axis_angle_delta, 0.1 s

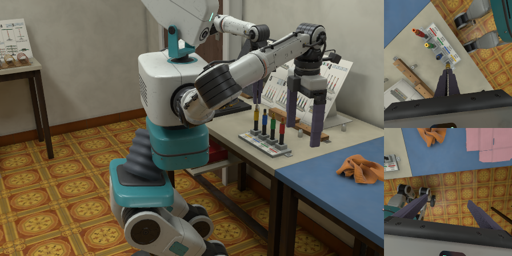R 306 -405 243, 0 0 -100, 0 -100 0, 128. L 387 113 154, 0 0 -100, -96 27 0, 4. Base. Camera -241 -1393 718, 22 90 -39, 97 -24 -2

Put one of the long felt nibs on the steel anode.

right position: 0.0 0.0 0.0
left position: 0.0 0.0 -0.1; gripper: 0.0
base: 0.0 0.0 0.0
